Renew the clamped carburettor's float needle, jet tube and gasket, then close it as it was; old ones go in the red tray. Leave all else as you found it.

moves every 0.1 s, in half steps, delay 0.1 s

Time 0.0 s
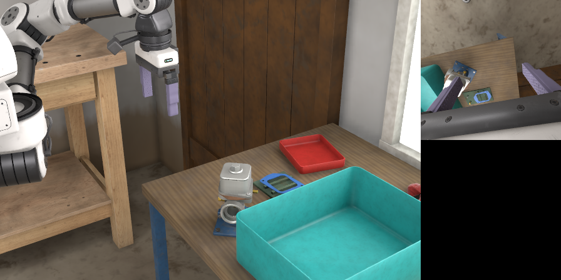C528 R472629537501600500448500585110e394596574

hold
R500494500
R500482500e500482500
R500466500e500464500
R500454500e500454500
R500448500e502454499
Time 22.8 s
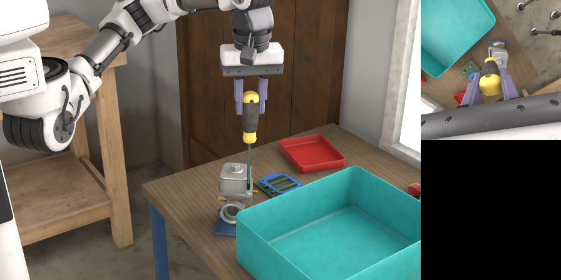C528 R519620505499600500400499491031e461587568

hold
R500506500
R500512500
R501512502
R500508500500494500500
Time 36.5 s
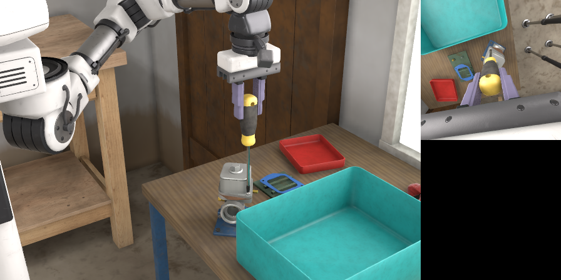C528 R517621505499600499418499443031e457583568

R497504495502392501500e499494498
R498504494502392499500e502502501
R498504494500390500500e504506501
R500504494502390499500e506504498
R502504493502392499500e501494496
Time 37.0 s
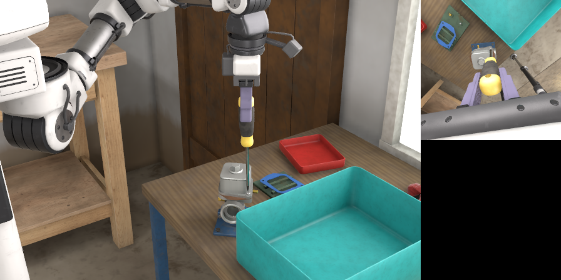C528 R517621504499600499505499400031e455580568

R502504493502392499500e503498497
R505504495502392499500e510508499
R505504497502392499500e506500498
R507504496502390499500e506500498
R508504498502390499500e500490494
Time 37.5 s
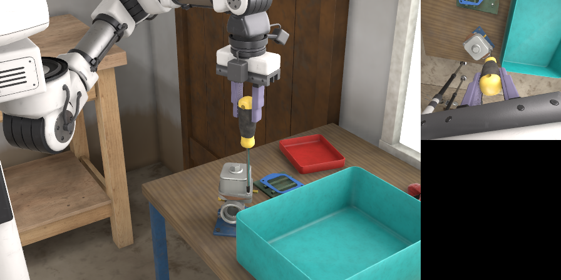C528 R517621502500600499587500450031e457580567

R508502500502400501500e503496495
R504492501500436500500e506504498
R502482499500484500500
R498484499500546500500
R494494500500594500500e514528507
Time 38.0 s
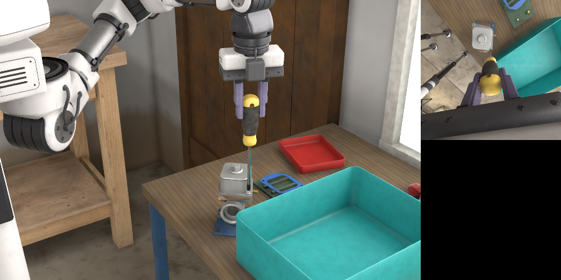C528 R519620502500600499599500515031e458579566

R495500503499614498500
R493500504498618501500e512530507
R495500505498618501500e508522506
R495500505498618501500e497508505
R498502507499618498500e493500504
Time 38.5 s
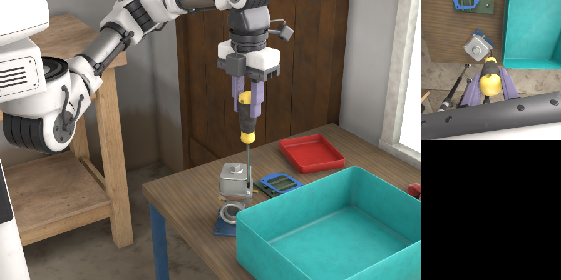C528 R517619503499600499565500424031e461587568

R500500508499618498500e497504503
R502500508498618501500e499504502
R503500505498618501500e501504502
R503500505498618501500e499502502
R505500505498620499500e496494499
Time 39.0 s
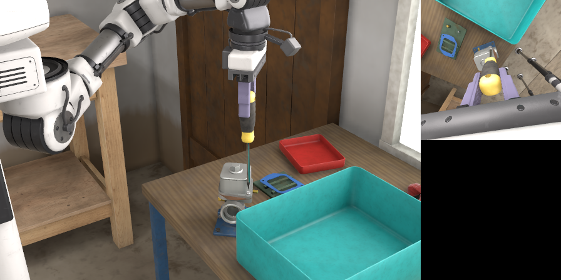C528 R517619505499600499461499408031e460588569

R507500504498620499500e498494499
R507500502500612500500e504500499
R504500501500580500500e506504498
R502500499500544500500e499496498
R500500500500520500500
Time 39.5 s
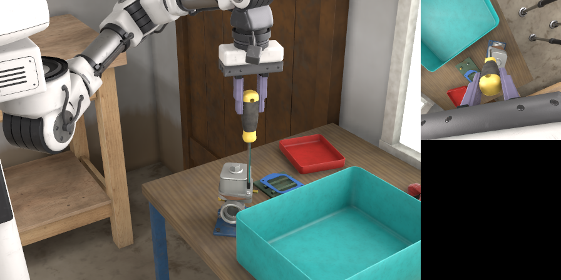C528 R519619505499600500402499483031e461588568

hold
hold
R502506499
R502512499
R500512500
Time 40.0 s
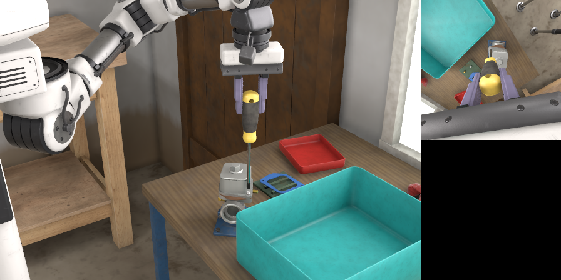C528 R519620505499600500400499492031e461588568

R498508501500492500500
R496504501500456500500
R494502500500416500500
R493500498502396499500
R495500495502392501500e480462493
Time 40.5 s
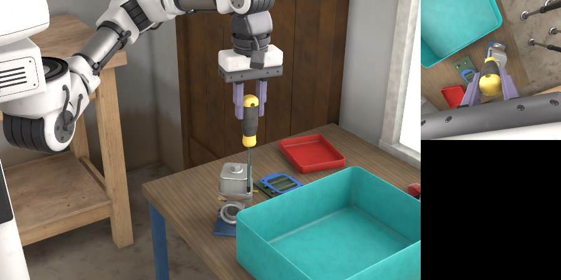C528 R518622505499600499408499460031e458585569

R497500495501392502500e488478495
R497500495500394500500e496496499
R497500495500394500500e503508503
R498500494500392500500e502502499
R500500494500392500500e504502499
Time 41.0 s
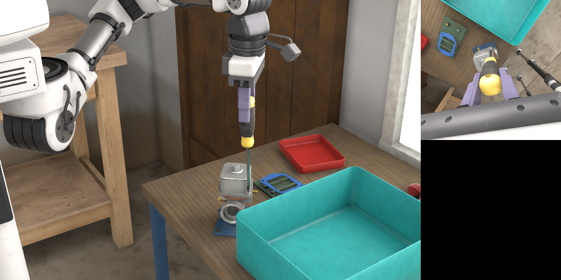C528 R517622504499600500485500401031e455579567

R500500494502392499500e508508500
R502500493502392499500e506500498
R505500495500392500500e506502498
R505500495502392499500e503494495
R505500497502394499500e503496495
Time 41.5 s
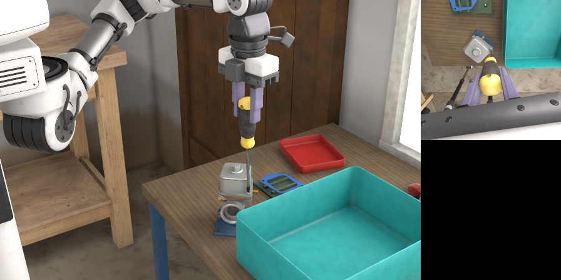C528 R517622502499600499576500435031e457580567

R506500498502394499500e503498497
R506498498502400499500e503496497
R504488499502436499500
R502478499500486500500
R498482501500546500500
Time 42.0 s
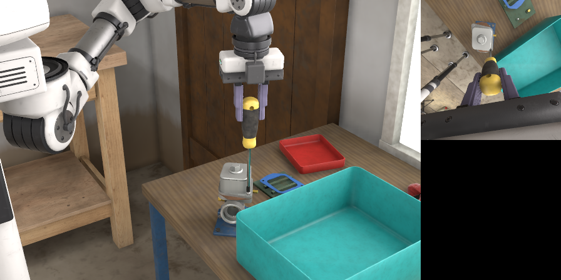C528 R519621502500600500599501517031e457578566

R494494502499594498500
R492502502498616499500e518544512
R492502502498618501500
R495500503500618500500e510524506
R498500507500618500500e497504503
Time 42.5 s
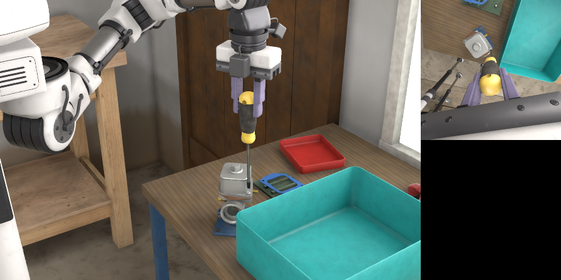C528 R517619502500600499581500441031e461586568

R498500509498618501500e499506502
R500500508498618501500e499504502
R502500506498620499500e497502503
R502500506498620499500e497504503
R503500505498618501500e498498501
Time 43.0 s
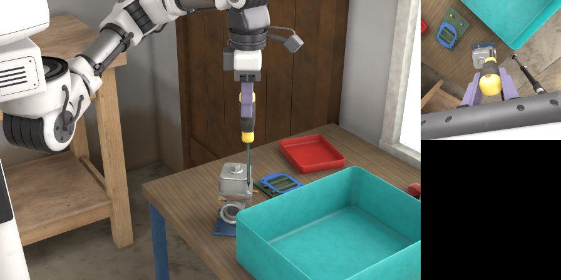C528 R517619504499600499483499401031e460588569

R505500505500618500500e498492499
R507500504499620498500e501498498
R507500502498614499500e499496498
R504500501498580501500
R502500501500544500500
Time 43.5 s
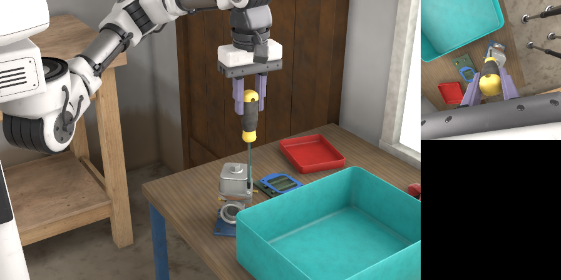C528 R518619505500600499404499471031e460587569

R502500499500520500500
hold
hold
hold
R498506501
R498514501
